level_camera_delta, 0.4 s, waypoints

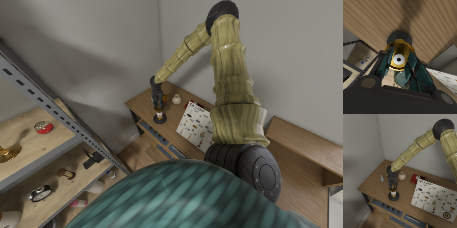R -107 691 682, 0 100 0, 95 0 -30, 37. Base. Head -39 50. Camera 878, 0 76 65, 100 0 0

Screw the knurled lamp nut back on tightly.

R499500500500534500480 B500500500 E500500
